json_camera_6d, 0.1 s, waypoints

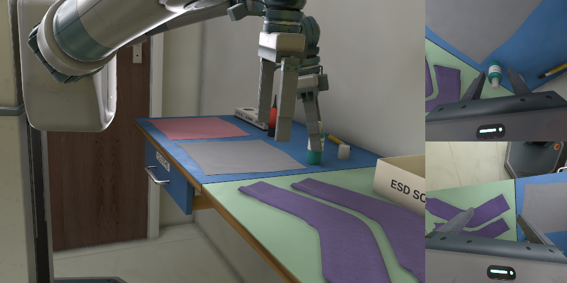R 110 -31 791, -6 96 27, -12 -28 95, 128. L 251 2 1033, 19 96 19, 29 -24 93, 64. Base. Camera 1139, 6 -96 -27
{"right": {"position": [0.110, -0.031, 0.791], "rotation": [-0.991, -0.022, -0.132, -0.121, -0.276, 0.954], "gripper": 0.128}, "left": {"position": [0.251, 0.002, 1.033], "rotation": [-0.937, 0.122, 0.326, 0.291, -0.242, 0.926], "gripper": 0.064}, "base": [0.000, 0.000, 0.000]}

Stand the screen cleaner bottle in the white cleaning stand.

{"right": {"position": [0.110, -0.031, 0.791], "rotation": [-0.991, -0.021, -0.132, -0.121, -0.275, 0.954], "gripper": 0.128}, "left": {"position": [0.251, 0.002, 1.033], "rotation": [-0.937, 0.122, 0.327, 0.291, -0.242, 0.926], "gripper": 0.029}, "base": [0.000, 0.000, 0.000]}
